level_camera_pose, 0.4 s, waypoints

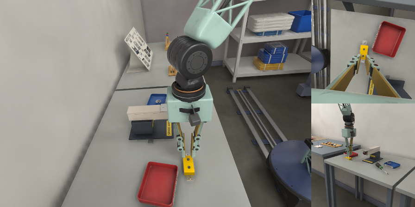R 60 496 392, -1 100 -1, -100 0 8, 19. Camera 570, -7 58 81, 99 11 0
R515624348499600499400500508019

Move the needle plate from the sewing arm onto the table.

R513608360486597480412497547059
